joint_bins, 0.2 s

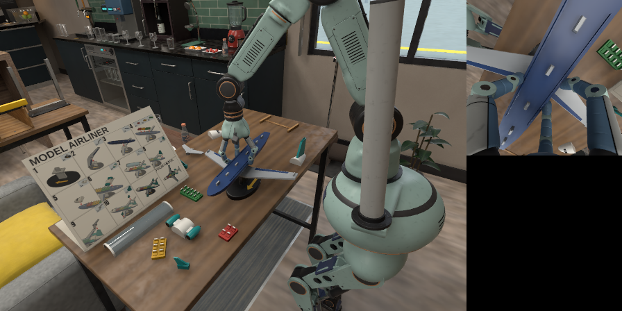R joints -23 13 122 -1 41 17, 330 160 116, -8 2 -100, 99 11 -8, 56, tips 0 -44 147, 25 20 145, -25 20 145. Torso joints 261. Base. Camera -136 785 631, 52 -66 -54, -81 -59 -5

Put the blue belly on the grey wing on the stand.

128 130 128 128 126 128 74 128 128 128 128 128 128 128 128 128 128 128 128 128
